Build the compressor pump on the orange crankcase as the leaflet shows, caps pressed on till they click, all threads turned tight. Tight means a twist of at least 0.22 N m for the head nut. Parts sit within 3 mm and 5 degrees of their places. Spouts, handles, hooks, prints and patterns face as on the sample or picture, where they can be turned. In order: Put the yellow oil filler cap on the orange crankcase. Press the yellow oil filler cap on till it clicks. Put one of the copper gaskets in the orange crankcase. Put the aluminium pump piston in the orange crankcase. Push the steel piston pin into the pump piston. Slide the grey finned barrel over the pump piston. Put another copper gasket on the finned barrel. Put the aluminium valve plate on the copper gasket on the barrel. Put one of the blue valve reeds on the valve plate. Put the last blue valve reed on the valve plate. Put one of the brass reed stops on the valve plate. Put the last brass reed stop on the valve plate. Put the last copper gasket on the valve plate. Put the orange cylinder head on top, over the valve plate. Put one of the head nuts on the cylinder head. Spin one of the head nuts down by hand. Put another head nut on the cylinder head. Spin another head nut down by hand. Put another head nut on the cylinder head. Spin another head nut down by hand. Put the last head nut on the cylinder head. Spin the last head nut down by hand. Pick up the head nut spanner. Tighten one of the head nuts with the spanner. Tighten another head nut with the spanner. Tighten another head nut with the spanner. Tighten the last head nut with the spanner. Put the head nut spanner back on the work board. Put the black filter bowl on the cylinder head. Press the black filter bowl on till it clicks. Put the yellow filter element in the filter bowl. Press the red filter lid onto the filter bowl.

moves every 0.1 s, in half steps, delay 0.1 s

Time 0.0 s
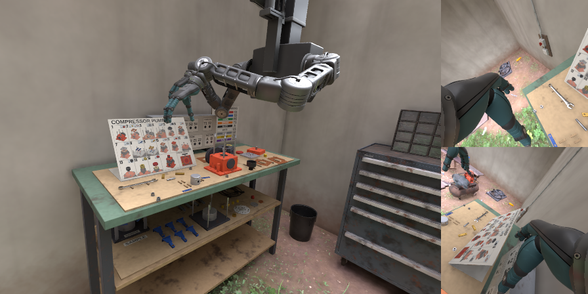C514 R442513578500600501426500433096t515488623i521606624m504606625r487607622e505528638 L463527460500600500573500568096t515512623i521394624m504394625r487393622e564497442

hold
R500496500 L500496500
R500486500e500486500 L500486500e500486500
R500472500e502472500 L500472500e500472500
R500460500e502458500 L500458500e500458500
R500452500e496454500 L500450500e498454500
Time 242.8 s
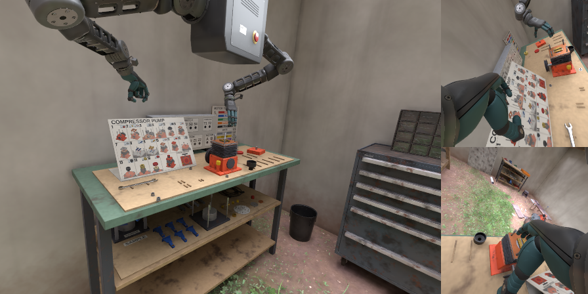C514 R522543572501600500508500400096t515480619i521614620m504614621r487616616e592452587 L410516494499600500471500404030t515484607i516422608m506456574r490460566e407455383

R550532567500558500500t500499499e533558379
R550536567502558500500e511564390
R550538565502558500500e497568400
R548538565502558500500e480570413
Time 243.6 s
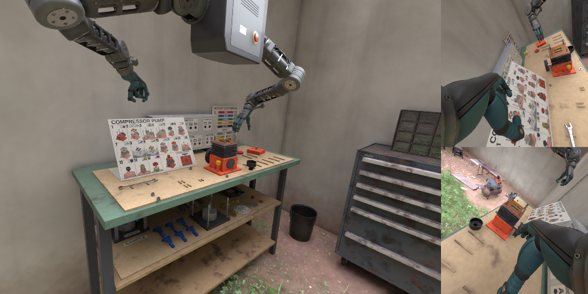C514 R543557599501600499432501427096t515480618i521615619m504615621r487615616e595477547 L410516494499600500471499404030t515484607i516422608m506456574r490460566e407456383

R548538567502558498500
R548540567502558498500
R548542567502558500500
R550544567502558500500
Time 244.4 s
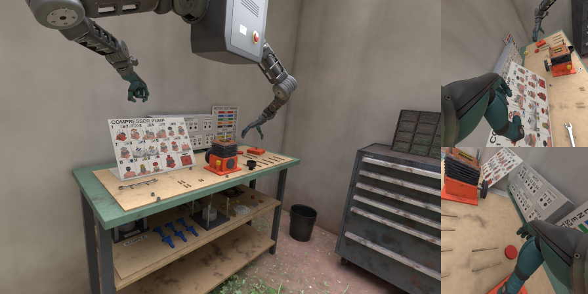C514 R564574626501600499400501501096t515480618i521615619m504615621r487615616e585487550 L410516494499600500471500404030t515484607i516422608m506456574r490460566e407456383

R550544565502558500500
R546540561502552498500
R539534555502546498500
R527526541502534498500
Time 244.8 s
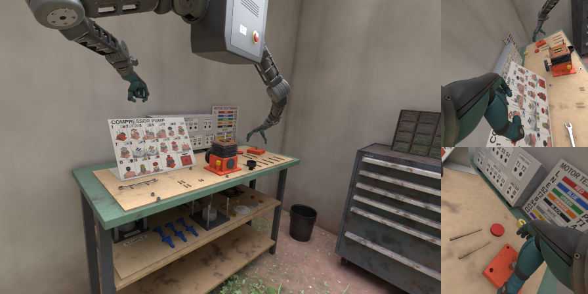C514 R574583638500600499408501540096t515480618i521615619m504615621r487615616e578491557 L410516494499600500471500404030t515484607i516422608m506456574r490460566e407456383

R519516525502522498500
R510508512500510498500
hold
hold
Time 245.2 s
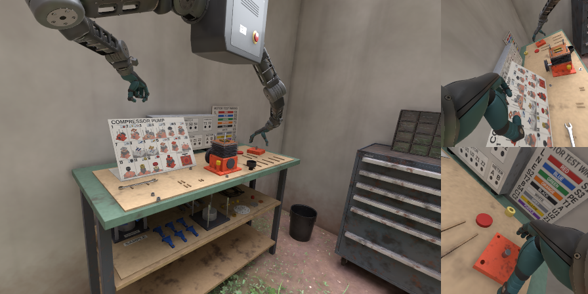C514 R578587644501600500417501556096t515480618i521615619m504615621r487615616e575492562 L410517494499600500471500404030t515484607i516422608m506456574r490460566e407456383

hold
R498508496
R492518492
R486532488
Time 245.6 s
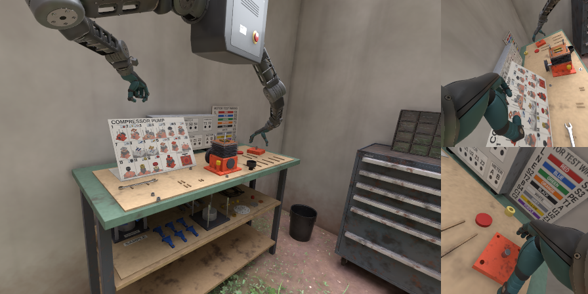C514 R578587644501600500417501556096t515480618i521615619m504615621r487615616e575492562 L410517494499600500471500404030t515484607i516422608m506456574r490460566e407456383

R486540488
R490540492
R494536496
R498532498
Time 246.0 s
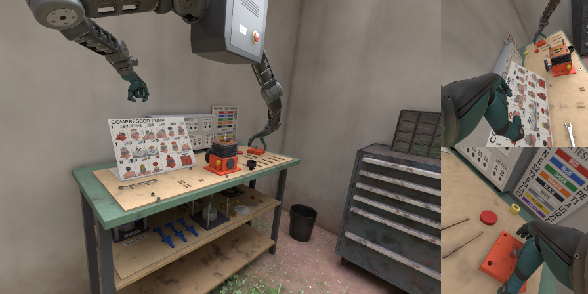C514 R575596642501600500417501556096t515480618i521615619m504615621r487615616e570494566 L410516494499600500471499404030t515484607i516422608m506456574r490460566e407456383

R500528500
R502518502
hold
hold
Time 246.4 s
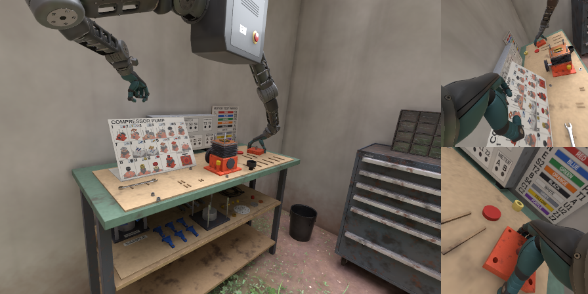C514 R575600642501600500417501556096t515480618i521615619m504615621r487615616e567494571 L410516494499600500471500404030t515484607i516422608m506456574r490460566e407456383

R500500498
hold
hold
Rt500504503i500493504m500494503r500496503
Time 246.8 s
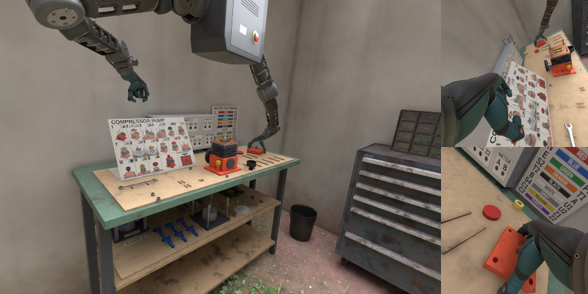C514 R575601641501600500417501556096t515480618i521615619m504615621r487615616e567494571 L410516494499600500471500404030t515484607i516422608m506456574r490460566e407456383

hold
Rt500503502i500496502m500494503r500495503
Rt500504502i500499500m500495502r500494503
Rt500504502m500495501r500494502
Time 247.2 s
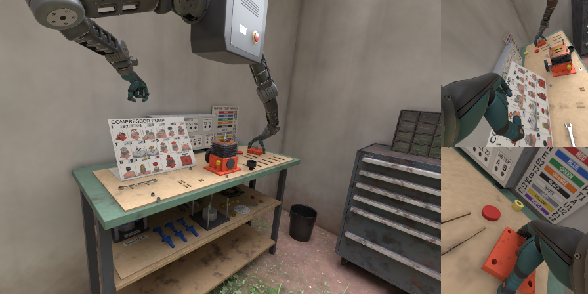C514 R575600642501600500417501556096t515483620i521611622m504610624r487611619e567494571 L410516494499600500471500404030t515484607i516422608m506456574r490460566e407456383

Rm500500501r500495501
Rt500503502m500501500r500501500
Rt500504502r500502500
Rt500501500i500498501m500499500r500498501
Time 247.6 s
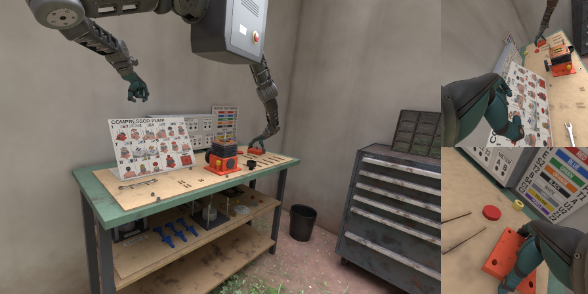C514 R575600641501600500417501556096t515486622i521611621m504608625r487607621e567494571 L410516494499600500471500404030t515484607i516422608m506456574r490460566e407456383

Rt501522504i499485504m500491501
Rt501546502i499472506m500484502r500493502
Rt503564494i499463504m500479501r501489502
Rm500479501
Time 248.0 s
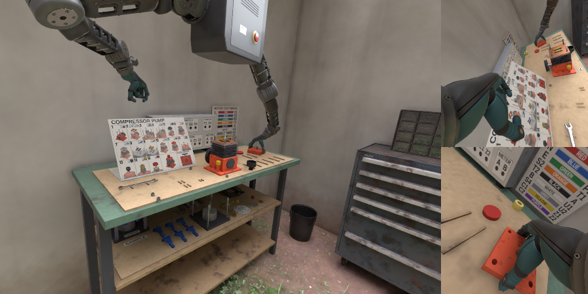C514 R575600641501600500417501556096t515492624i521607623m504606625r487606622e567494571 L410517494499600500471500404030t515484607i516422608m506456574r490460566e407456383

Rr501489502
Rt501560493i500466504
R500492500r501489502
R500482500
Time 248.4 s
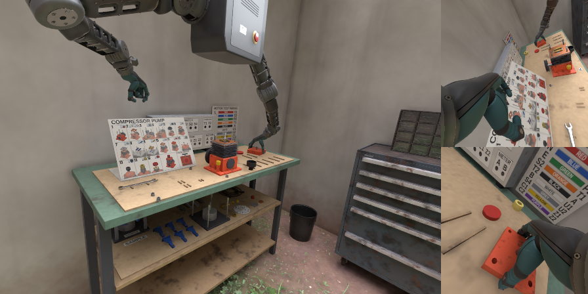C514 R575600641501600500417501556096t516493624i521607623m504606625r487606621e567494571 L410516494499600500471500404030t515484607i516422608m506456574r490460566e407456383

R500466502
R500450506
R500442504
R500446500500502502500t500561494
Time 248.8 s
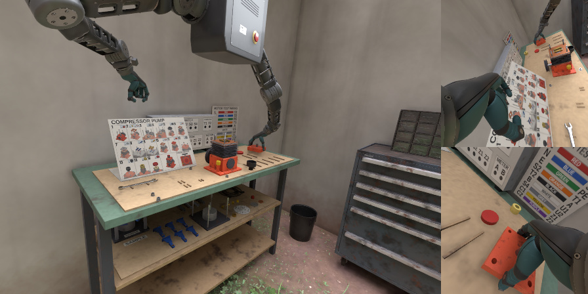C514 R575594641501600499417502556096t516492624i521607623m504606625r487606621e571494564 L410516494499600500471499404030t515484607i516422608m506456574r490460566e407456383

R500460502
R500474502
hold
R502492502t499561494m501478501
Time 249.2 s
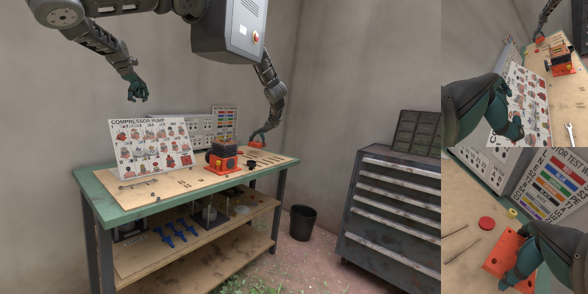C514 R575587641501600499417501556096t516491623i521607623m504606625r487606621e576493558 L410516494499600500471499404030t515484607i516422608m506456574r490460566e407456383

hold
hold
hold
hold
R502498504
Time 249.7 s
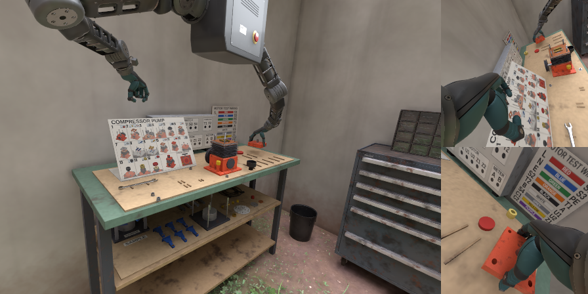C514 R575587641501600499417501556096t515491623i521607623m504606625r487606621e576493558 L410516494499600500471499404030t515484607i516422608m506456574r490460566e407456383

hold
hold
hold
R496492492500494500500
R490484484500486500500
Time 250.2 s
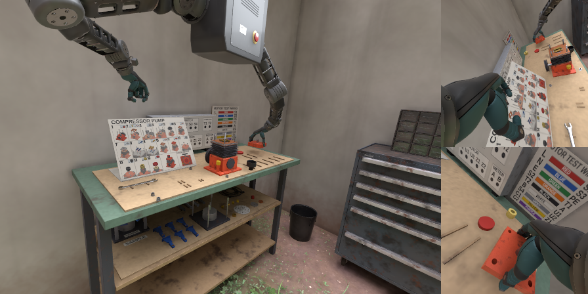C514 R575587642501600499417501556096t515491623i521607623m504606625r487606621e576493558 L410516494499600500471499404030t515484607i516422608m506456574r490460566e407456383

R483476468500474500500
R475468457500464498500t499561494i500467504
R471464447500456498500
R469462445500454500500
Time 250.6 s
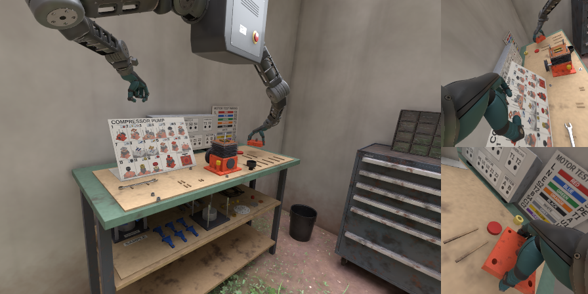C514 R572583636501600499409502542096t515491623i521607623m504606625r487606621e579492553 L410516494499600500471499404030t515484607i516422608m506456574r490460566e407456383

R467460445500456502500e531478471
R467460445500456500500
R467460445498454500500
R467460445498452500500
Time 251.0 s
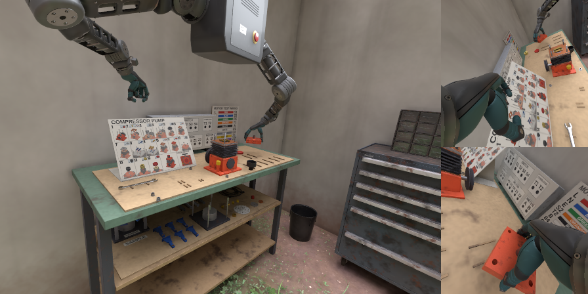C514 R565575623502600500400502507096t514491623i521607623m504607625r488607621e586487545 L410516494499600500471499404030t515484607i516422608m506456574r490460566e407455383

R465458447500454500500
R465460445500456500500t502561494r500487503
R465460445500454502500
R465460447498452502500
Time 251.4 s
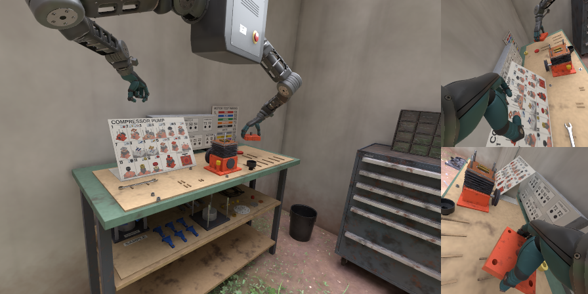C514 R558567612503600500403503475096t514492623i521607623m504607625r488607621e591482542 L410516494499600500471499404030t515484607i516422608m506456574r490460566e407455383

R465460447498454500500
R465460447500456500500
R465460445500454502500e514484492
R465460447500452502500e502498490
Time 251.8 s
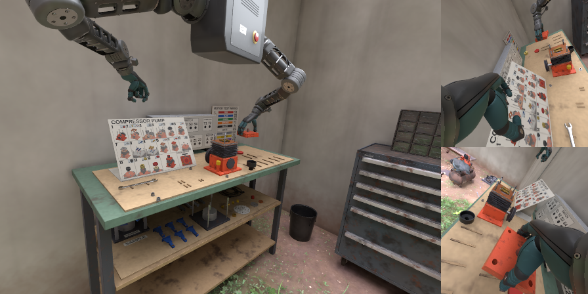C514 R551561603503600501415503448096t514491623i521607623m504607625r488607621e594478541 L410516494499600500471499404030t515484607i516422608m506456574r490460566e407455383

R463460447500454500500e500498490
R465462447500456500500
R465462447498456500500
R465460447498452500500t503561494i499468504r500488503
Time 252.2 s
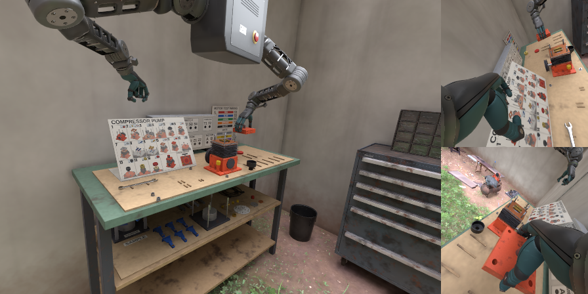C514 R544553591502600502436503423096t514491623i521607623m504607625r488607621e595476539 L410516494499600500471499404030t515484607i516422608m506456574r490460566e407455383

R463460445500454500500
R465460445500456500500
R465462445498456502500
R465462447498452502500
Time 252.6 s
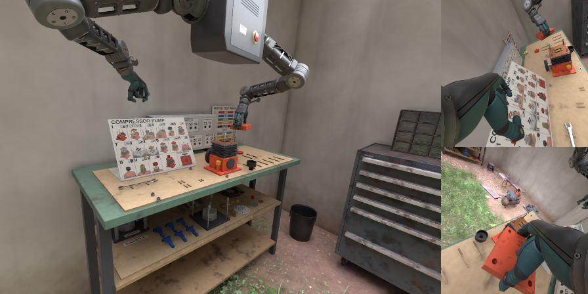C514 R536546580502600502464503407096t515491623i521607623m504606625r487606622e598472542 L410517494499600500471499404030t515484607i516422608m506456574r490460566e407455383

R465466447500454500500
R465470445500456500500
R463478445498454500500
R463486447498452500500e486502570
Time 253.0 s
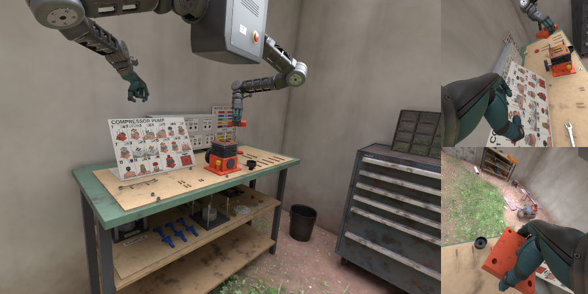C514 R528539568502600502500502400096t515491623i521607623m504606625r487606622e598470553 L410517494499600500471499404030t515484607i516422608m506456574r490460566e407455383

R463496447498454500500
R465502445498456502500
R463506443498456502500
R463508445500454502500e446522583
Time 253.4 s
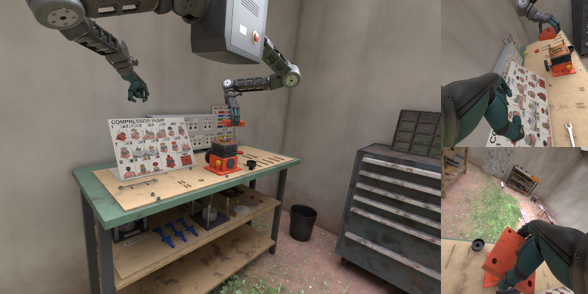C514 R521539557501600502533502406096t515491623i521607623m504606625r487606622e592474566 L410517494499600500471499404030t515484607i516422608m506456574r490460566e407456383

R465516447500454500500e434528582
R469522449500456500500e428538560
R471524455498464500500e435542534
R479518465498470500500e452536515
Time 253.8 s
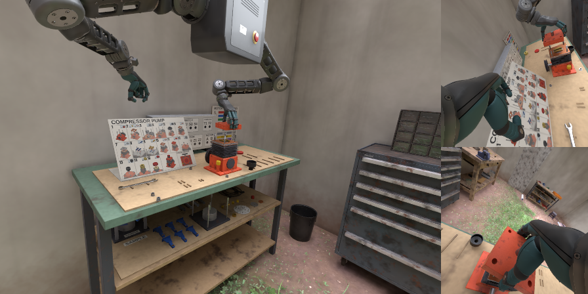C514 R513544546500600503561502421096t515491623i521607623m504606625r487606622e578481579 L410517494499600500471499404030t515484607i516422608m506456574r490460566e407456383

R488510484e474520503
R498500492498494500500
hold
R500496500
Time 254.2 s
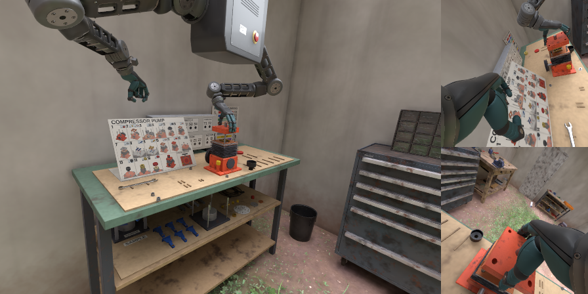C514 R511546543500600503569502427096t515491623i521607623m504606625r487606622e575484580 L410516494499600500471499404030t515484607i516422608m506456574r490460566e407455383

hold
R500498500t500561494i500469504m500477501
R500502500498500502500
R500508502496500502500
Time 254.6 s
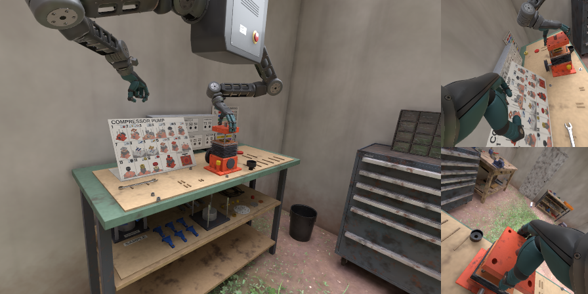C514 R511546543500600502569502427096t515491623i521607623m504606625r487606622e575484580 L410516494499600500471500404030t515484607i516422608m506456574r490460566e407456383

R500508502
R500506500
R500506498500500502500
R500506500
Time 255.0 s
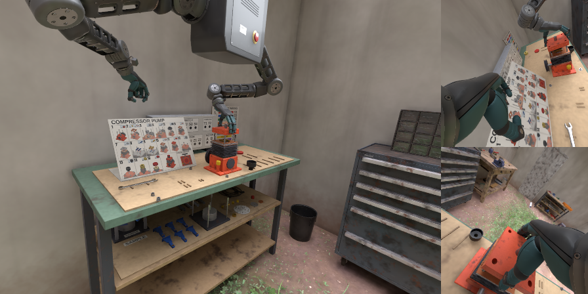C514 R511548543499600501569501427096t515491623i521607622m504606625r487606622e575483580 L410516494499600500471500404030t515484607i516422608m506456574r490460566e407455383

R502504502
R500504500
R500508500
R500510500
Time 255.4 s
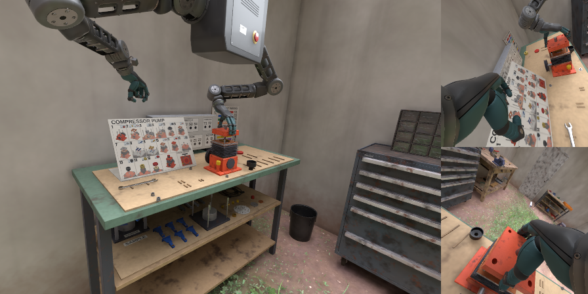C514 R511550543499600501569502427096t515491623i521607622m504606625r487606622e575483579 L410516494499600500471500404030t515484607i516422608m506456574r490460566e407455383

R500506500
hold
hold
hold
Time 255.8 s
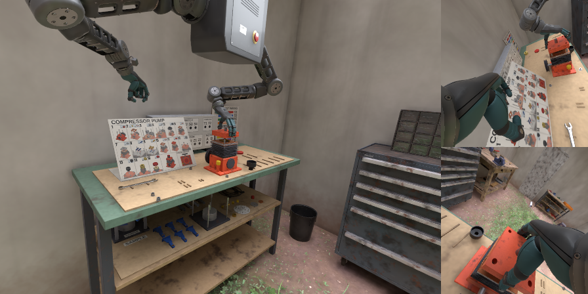C514 R511552543499600501569502427096t515491623i521607622m504606625r487606622e575484579 L410516494499600500471500404030t515484607i516422608m506456574r490460566e407455383

hold
hold
R498496500
R498496498
Rt499561494i501469504
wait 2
R500508500
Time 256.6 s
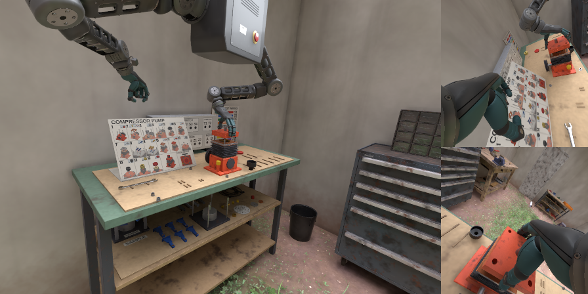C514 R511552543499600501569502427096t515492623i521607623m504607625r487607622e575484579 L410516494499600500471500404030t515484607i516422608m506456574r490460566e407455383

R500520500
R500528500
R500526500
R500522500
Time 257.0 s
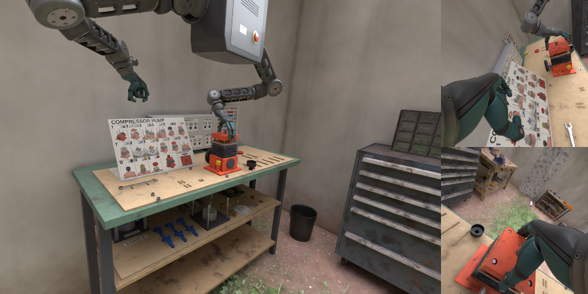C514 R511556543499600501569501427096t514492623i521607623m504607625r487607622e574485578 L410517494499600500471499404030t515484607i516422608m506456574r490460566e407455383

R500516500
R500508500
hold
hold
R500502500t499543501i500479505m500483502r500492502
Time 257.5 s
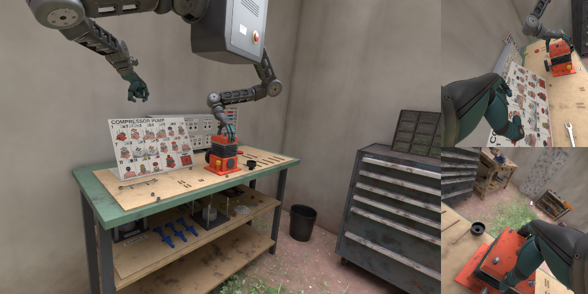C514 R511559543499600501569501427096t514491623i521608622m504607625r487607622e574486578 L410517494499600500471500404030t515484607i516422608m506456574r490460566e407455383

Rt500512502i500494502m500495501r500498501
Rt500499500i500501499m500501499r500501499
Rt500497499i500503498m500503498r500503498
Rt500495499i500505497m500505497r500505497
Rt500488494i500511493m500509494r500509494
Rt501491495i500509495m500505497r500505497
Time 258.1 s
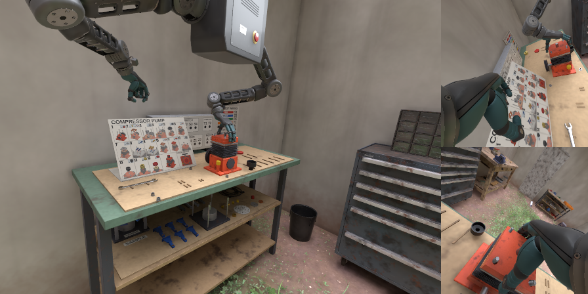C514 R511560543499600501569501427096t514484621i521615618m504613622r487613618e574486578 L410517494499600500471500404030t515484607i516422608m506456574r490460566e407456383

Ri500502499
R500498502t502499500i500495504
R500486502t502500500e504500498
R500470500t500501500i500497502e506496500
